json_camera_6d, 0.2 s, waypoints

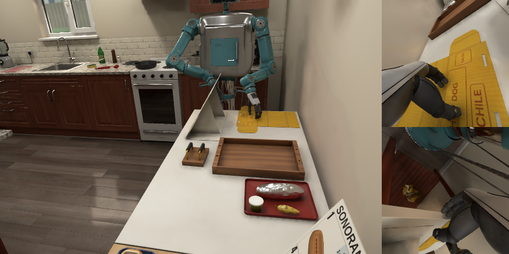R 190 -192 1896, 0 65 -76, 73 52 44, 40, tips 15 20 124, 21 74 125, 4 75 126. L 393 -76 1687, 6 91 40, -36 -36 86, 60, tips 15 -9 125, 21 -84 125, 4 -84 125. Base. Camera 670, -7 -91 -41
{"right": {"position": [0.190, -0.192, 1.896], "rotation": [-0.682, 0.553, 0.479, 0.731, 0.517, 0.445], "gripper": 0.040, "thumb": [0.015, 0.020, 0.124], "index": [0.021, 0.074, 0.125], "middle": [0.004, 0.075, 0.126]}, "left": {"position": [0.393, -0.076, 1.687], "rotation": [-0.930, 0.198, -0.311, -0.364, -0.357, 0.861], "gripper": 0.060, "thumb": [0.015, -0.009, 0.125], "index": [0.021, -0.084, 0.125], "middle": [0.004, -0.084, 0.125]}, "base": [0.000, 0.000, 0.000]}

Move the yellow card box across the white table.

{"right": {"position": [0.222, -0.174, 1.904], "rotation": [-0.824, 0.563, 0.054, 0.487, 0.658, 0.574], "gripper": 0.040, "thumb": [0.015, 0.019, 0.124], "index": [0.021, 0.074, 0.125], "middle": [0.004, 0.074, 0.125]}, "left": {"position": [0.401, -0.092, 1.738], "rotation": [-0.932, 0.202, -0.300, -0.356, -0.366, 0.860], "gripper": 0.054, "thumb": [0.015, -0.014, 0.124], "index": [0.021, -0.081, 0.125], "middle": [0.004, -0.082, 0.126]}, "base": [0.000, 0.000, 0.000]}
